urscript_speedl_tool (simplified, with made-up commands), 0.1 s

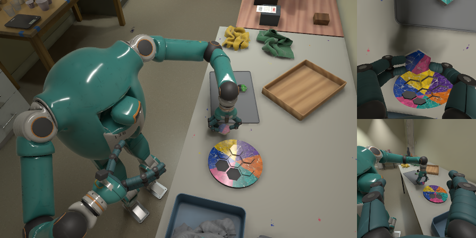R -144 594 344, 59 7 81, 81 -4 -58, 126, tips 0 -75 146, 12 74 147, -12 74 147. L 141 889 640, 0 100 0, 100 0 -1, 42, tips 0 32 130, 12 -27 131, -12 -27 131. Base. Camera 937, -5 78 62, 100 6 0

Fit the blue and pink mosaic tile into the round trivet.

right: speedl(in_tool([0.000, 0.000, 0.000, 0.00, 0.00, 0.00]), a=5)
right: rq_move(0)
right: set_thumb([0.000, 0.000, 0.000])
right: set_index([0.000, 0.000, 0.000])
right: set_middle([0.000, 0.000, 0.000])
left: speedl(in_tool([-0.274, 0.018, 0.010, 0.02, 0.04, 1.32]), a=5)
left: rq_move(200)
left: set_thumb([0.000, 0.000, 0.000])
left: set_index([0.000, 0.000, 0.000])
left: set_middle([0.000, 0.000, 0.000])
set_base([0.000, 0.000, 0.00])
